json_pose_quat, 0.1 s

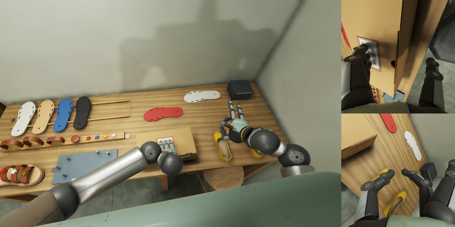R 436 -308 1004, 69 10 -72, 67 -48 57, 15, tips 0 -17 145, 23 103 129, 0 15 147, -23 103 129. L 376 -44 879, 41 0 -91, -91 1 -41, 126, tips 0 76 145, 23 -73 147, 0 -73 147, -23 -73 147. Base. Head -10 56. Camera 122 -14 1630, 55 -10 -83, -17 -99 0
{"right": {"position": [0.436, -0.308, 1.004], "rotation": [0.148, 0.788, 0.487, 0.346], "gripper": 0.015, "thumb": [0.000, -0.017, 0.145], "index": [0.023, 0.103, 0.129], "middle": [0.000, 0.015, 0.147], "ring": [-0.023, 0.103, 0.129]}, "left": {"position": [0.376, -0.044, 0.879], "rotation": [0.149, -0.687, 0.695, -0.148], "gripper": 0.126, "thumb": [0.000, 0.076, 0.145], "index": [0.023, -0.073, 0.147], "middle": [0.000, -0.073, 0.147], "ring": [-0.023, -0.073, 0.147]}, "base": [0.000, 0.000, 0.000], "head": [-0.173, 0.976]}

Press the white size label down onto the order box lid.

{"right": {"middle": [0.000, 0.016, 0.147], "ring": [-0.023, 0.102, 0.129]}, "left": {"position": [0.375, -0.044, 0.868], "rotation": [0.149, -0.687, 0.695, -0.147], "middle": [0.000, -0.074, 0.147], "ring": [-0.023, -0.074, 0.146]}}
